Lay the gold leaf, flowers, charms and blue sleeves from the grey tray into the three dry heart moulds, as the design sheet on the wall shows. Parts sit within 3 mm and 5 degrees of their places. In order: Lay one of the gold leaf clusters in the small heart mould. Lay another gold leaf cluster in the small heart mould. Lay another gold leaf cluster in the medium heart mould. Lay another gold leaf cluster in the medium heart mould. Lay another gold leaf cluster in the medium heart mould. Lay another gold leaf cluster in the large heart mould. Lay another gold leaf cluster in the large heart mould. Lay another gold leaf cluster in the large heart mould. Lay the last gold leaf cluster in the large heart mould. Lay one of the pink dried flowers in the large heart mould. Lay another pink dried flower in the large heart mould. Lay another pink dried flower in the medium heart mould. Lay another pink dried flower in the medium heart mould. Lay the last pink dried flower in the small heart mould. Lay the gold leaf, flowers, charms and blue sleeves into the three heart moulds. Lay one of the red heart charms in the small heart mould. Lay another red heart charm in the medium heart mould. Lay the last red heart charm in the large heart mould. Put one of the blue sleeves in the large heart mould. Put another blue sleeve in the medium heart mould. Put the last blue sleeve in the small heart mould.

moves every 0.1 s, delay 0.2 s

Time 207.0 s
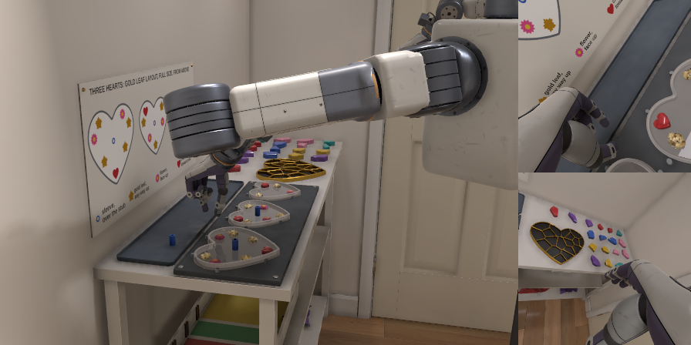C515 R605536636500600500430500571096t515488623i521606624m504606625r487607622l472604602e697478584 L470597529500600500574500433013t515472625i515433626m506457574r490459566l479461559e480529431

L471504476500520500500
L477505482501518500500
L484505488501514501500
L491504493500509501500
hold
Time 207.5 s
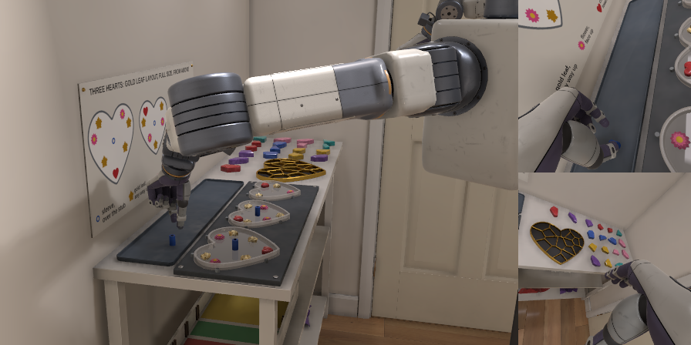C515 R605536636500600500430500571096t515488623i521606624m504606625r487607622l472604602e697478584 L454599515501600500546500411013t515472625i515433626m506457574r490459566l479461559e485525418

L499501499500501500500
hold
hold
hold
L502507501500504500500e498499504
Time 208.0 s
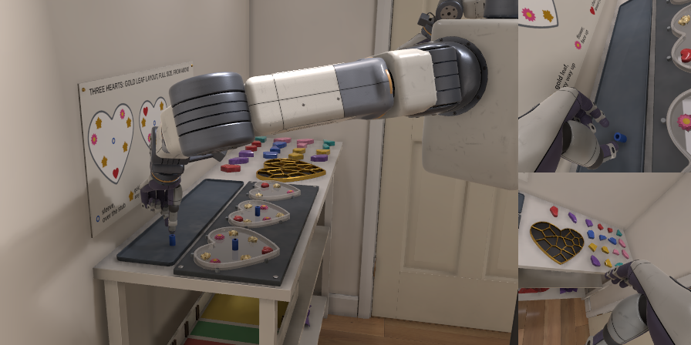C515 R605536636500600500430500571096t515488623i521606624m504606625r487607622l472604602e696477584 L452600513500600500538500408013t515472625i515433626m506457574r490459566l479461559e485525417

L503513501500508500500
L502515501499507500500
L501513500
L501509500500501500500
L500506499
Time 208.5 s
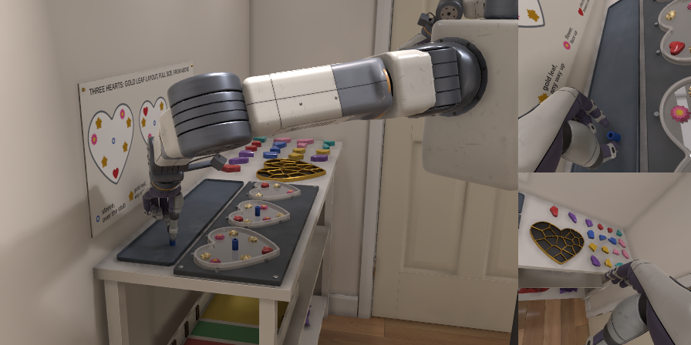C515 R605536636500600500430500571096t515488623i521606624m504606625r487607622l472604602e696478584 L453605514500600500531500405013t515472625i515433626m506457574r490459566l479461559e484525419

hold
hold
hold
Lt500494500i500506500
hold
Li500507500
